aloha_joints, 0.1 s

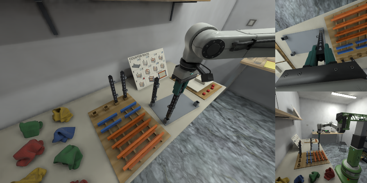R joints 93 100 -86 137 100 -85 53, 654 -210 292, 0 0 -100, 15 99 0, 24. Torso joints 488. Base. Head -37 43. Camera 508 145 595, 58 -44 -68, -60 -80 0
[1.625, 1.751, -1.502, 2.398, 1.742, -1.481, 0.922, 0.25, 0.488, 0.000, 0.000, 0.000, -0.650, 0.750]

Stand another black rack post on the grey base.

[1.624, 1.734, -1.532, 2.404, 1.708, -1.474, 0.927, 0.00, 0.488, 0.000, 0.000, 0.000, -0.650, 0.747]
